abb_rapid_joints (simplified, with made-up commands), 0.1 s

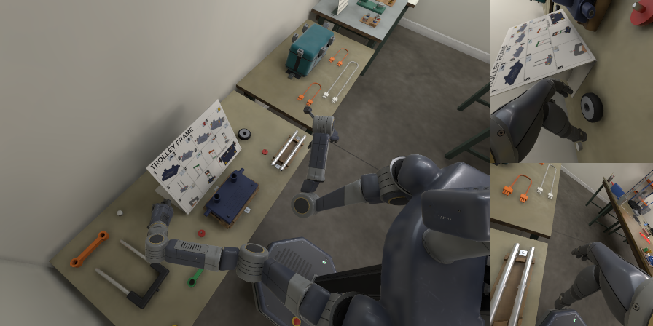R joints -27 45 64 111 -75 -97 43, 344 -427 166, 4 2 -100, -38 -92 -3, 96, tips 15 -12 123, 21 106 124, 4 106 125, -13 107 122, -28 104 102. L joints -2 54 43 42 16 -69 -130, 718 237 61, 62 11 -78, -18 98 0, 87, tips 15 4 125, 23 -98 126, 6 -98 126, -10 -40 66, -22 -39 60. Torso joints 521. Base. Camera 348 323 1016, 21 -46 -87, -82 -56 10
T_ROB_R: MoveAbsJ [-27.3,45.0,64.1,111.2,-75.4,-97.5,43.2], v10, fine, tool0;
T_ROB_R: g_MoveTo 96.0;
T_ROB_R: Set_thumb [14.9,-12.0,123.1];
T_ROB_R: Set_index [21.1,105.6,124.2];
T_ROB_R: Set_middle [3.9,106.3,125.3];
T_ROB_R: Set_ring [-12.6,106.7,121.6];
T_ROB_R: Set_little [-28.2,104.4,102.2];
T_ROB_L: MoveAbsJ [-1.7,53.7,43.2,41.7,16.4,-69.0,-129.9], v10, fine, tool0;
T_ROB_L: g_MoveTo 87.5;
T_ROB_L: Set_thumb [15.0,4.5,124.6];
T_ROB_L: Set_index [23.3,-97.7,125.7];
T_ROB_L: Set_middle [6.0,-98.3,125.6];
T_ROB_L: Set_ring [-10.0,-40.2,65.9];
T_ROB_L: Set_little [-21.6,-38.8,59.9];
Set_torso [521.2];
Set_base [0.0,0.0,0.0];

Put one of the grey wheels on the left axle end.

T_ROB_L: MoveAbsJ [-1.3,53.0,43.3,39.9,17.1,-67.2,-131.3], v80, fine, tool0;
T_ROB_L: g_MoveTo 87.7;
T_ROB_L: Set_thumb [15.2,4.6,125.0];
T_ROB_L: Set_index [23.3,-97.9,125.7];
T_ROB_L: Set_middle [6.8,-98.2,125.5];
T_ROB_L: Set_ring [-10.1,-40.2,66.5];
T_ROB_L: Set_little [-21.4,-38.8,60.0];
